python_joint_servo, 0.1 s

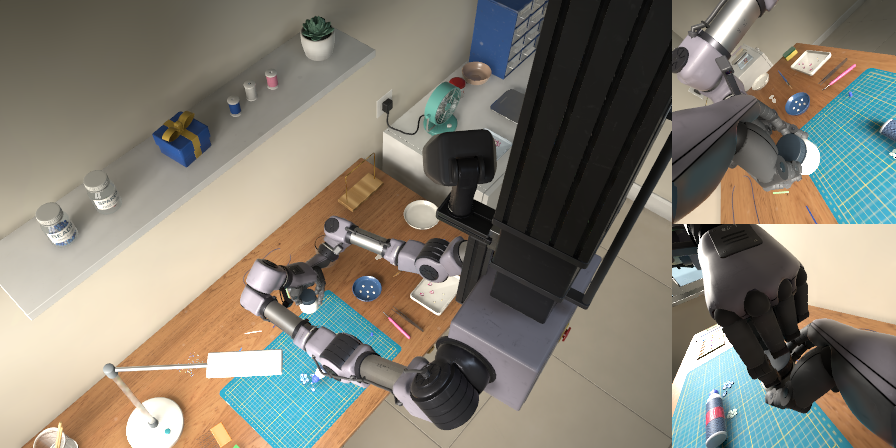R joints 36 -8 49 56 -76 -21, 560 19 96, -46 66 -59, 82 57 -1, 46, tips 16 13 125, 23 75 125, 5 75 125, -12 43 56, -28 40 51. L joints 44 -6 42 -148 94 78, 559 19 130, 0 0 -100, 29 96 0, 25, tips 18 -19 124, 23 -73 125, 5 -45 63, -12 -43 56, -28 -40 51. Torso joints 583. Base. Camera -100 668 1719, 37 -46 -81, -81 -58 -5
right.servo_j([0.635, -0.133, 0.853, 0.975, -1.330, -0.370])
right.gripper.move(0.046)
right.move_thumb(0.016, 0.013, 0.125)
right.move_index(0.023, 0.075, 0.125)
right.move_middle(0.005, 0.075, 0.125)
right.move_ring(-0.012, 0.043, 0.056)
right.move_little(-0.028, 0.040, 0.051)
left.servo_j([0.766, -0.099, 0.732, -2.585, 1.644, 1.353])
left.gripper.move(0.025)
left.move_thumb(0.018, -0.019, 0.124)
left.move_index(0.023, -0.073, 0.125)
left.move_middle(0.005, -0.045, 0.063)
left.move_ring(-0.012, -0.043, 0.056)
left.move_little(-0.028, -0.040, 0.051)
torso.move(0.583)
base.move(0.000, 0.000, 0.000)

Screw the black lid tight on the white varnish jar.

right.servo_j([0.659, -0.129, 0.813, 0.984, -1.359, -0.404])
right.gripper.move(0.032)
right.move_thumb(0.017, 0.060, 0.109)
right.move_index(0.022, 0.054, 0.120)
right.move_middle(0.005, 0.052, 0.116)
right.move_ring(-0.012, 0.042, 0.056)
right.move_little(-0.027, 0.040, 0.051)
left.servo_j([0.779, -0.104, 0.709, -2.594, 1.664, 1.309])
left.gripper.move(0.010)
left.move_thumb(0.016, -0.062, 0.107)
left.move_index(0.019, -0.030, 0.105)
